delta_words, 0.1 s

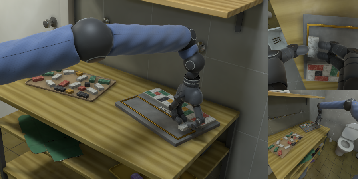R 238 735 1199, 0 100 0, -63 0 78, 20, tips 0 -23 159, 15 20 160, -15 20 160. Base. Camera 793, 2 44 90, 100 -5 0

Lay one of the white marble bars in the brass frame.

R right 2 down 5 away 1 close 15t500503499i500497499m500497499 B500500500
